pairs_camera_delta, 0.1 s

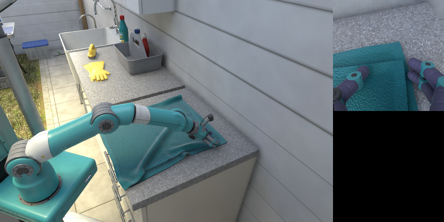R 204 117 996, 73 37 57, 30 58 -76, 51, tips 0 -33 122, 10 32 123, -10 32 123. Camera 1578, 0 -81 -58

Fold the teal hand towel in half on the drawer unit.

position x=-3 y=-2 z=+8 rotation rx=+0.3 ry=-0.6 rz=+0.1 grip=+1 thumb thumb_x=+0 thumb_y=-1 thumb_z=-1 index index_x=+0 index_y=+0 index_z=+0 middle middle_x=+0 middle_y=+1 middle_z=+0
